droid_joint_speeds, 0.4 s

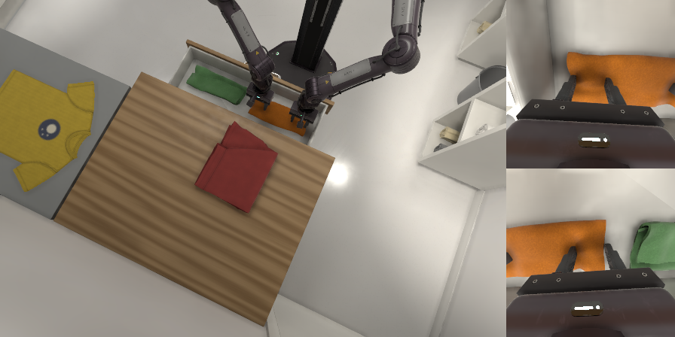R joints 82 14 -123 77 -52 -6 -24, 497 -71 749, 10 0 -99, 0 -100 0, 54. L joints 83 23 -124 82 -49 -7 -29, 497 129 749, 10 0 -99, 0 -100 0, 54. Torso joints 753. Base. Camera 1006 131 2011, -18 -8 -98, -42 91 0

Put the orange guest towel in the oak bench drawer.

[0.11, 0.09, 0.09, 0.17, -0.12, -0.01, 0.04, 0.49, 0.13, 0.08, 0.05, 0.18, -0.11, 0.00, 0.06, 0.48, 0.001, 0.000, 0.000, 0.000]
